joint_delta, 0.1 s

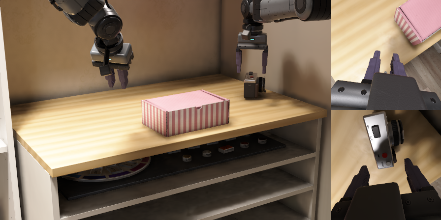R joints 14 3 10 73 1 -87 29, 502 -333 105, 0 0 -100, -65 -76 0, 74. L joints 10 70 -65 121 -11 -30 51, 332 236 175, 43 -33 -84, -68 -73 -6, 24. Torso joints 644. Base. Camera -960 805 527, 84 -46 -29, -48 -87 -1

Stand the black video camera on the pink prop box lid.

R502500500489503509503500 B500500500
